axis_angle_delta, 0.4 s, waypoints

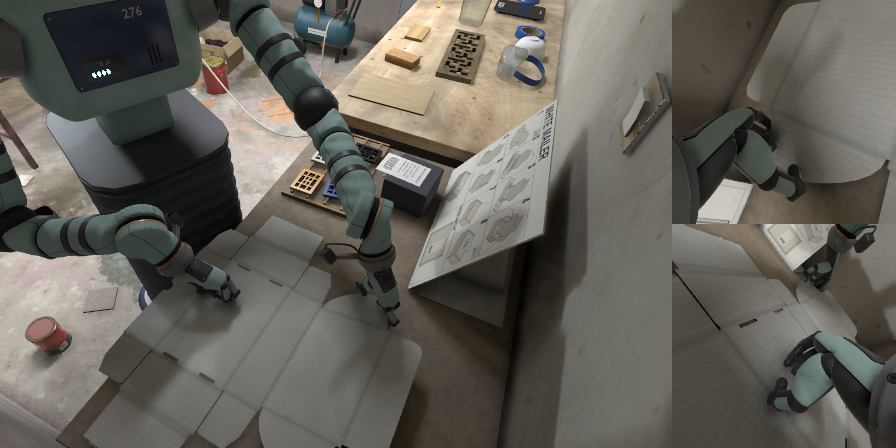R 400 -63 -4, 1 1 -100, 85 53 1, 9, tips 12 23 86, 15 54 87, 5 37 61. L 619 146 22, -21 1 -98, -98 3 21, 31, tips 13 -10 91, 13 -70 92, 5 -37 62. Base. Camera 819 -175 665, -47 47 -75, 66 75 6

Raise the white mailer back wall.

right position: 0.0 -0.1 -1.2; rotation: -0.64 0.74 -0.19 0.5; gripper: 1.7; thumb: 0.2 -0.4 0.4; index: -0.2 0.6 0.4; middle: 0.0 0.0 0.0
left position: -1.9 -0.9 5.6; rotation: -0.65 0.66 -0.37 2.4; gripper: 3.0; thumb: 0.0 0.0 0.0; index: 0.0 0.3 -0.1; middle: 0.0 0.0 0.0
base: 0.0 0.0 0.0
